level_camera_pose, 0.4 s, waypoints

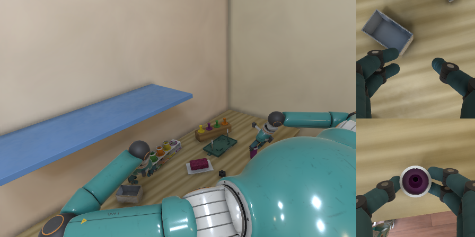R 342 667 867, -25 90 35, 82 0 58, 30, tips 0 -25 145, 12 23 146, -12 22 146. L -227 583 628, -21 88 42, 92 3 40, 43, tips 0 30 145, 12 -30 147, -12 -29 147. Base. Camera 745, -5 45 89, 99 12 0
R586667467475590535582500558030t500500500i500500500m500500500 L443646407479588542592503540043t500500500i500500500m500500500 B500500500

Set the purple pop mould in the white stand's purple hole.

R586666467475590535582500558015t500514496i500489497m500490497
